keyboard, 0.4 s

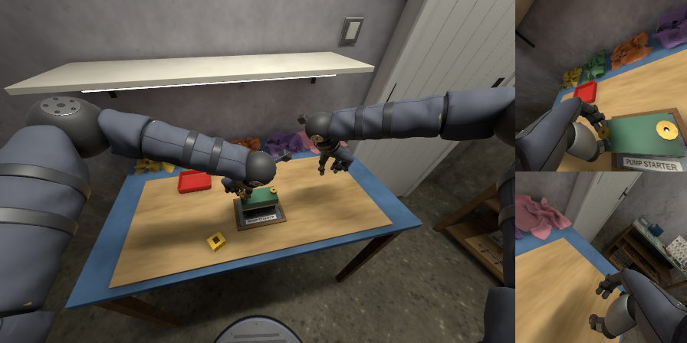R 248 409 441, 0 100 0, 93 0 36, 36, tips 15 22 124, 24 72 125, 6 72 125, -10 40 66, -21 39 60. L -48 438 357, 1 100 0, 62 -1 -78, 16, tips 14 -31 124, 24 -63 125, 6 -62 125, -10 -42 56, -22 -42 51. Base. Head -2 43. Camera 558, 0 68 73, 100 0 0

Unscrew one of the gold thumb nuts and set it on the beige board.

L> d1 r1 s1 q16 x15
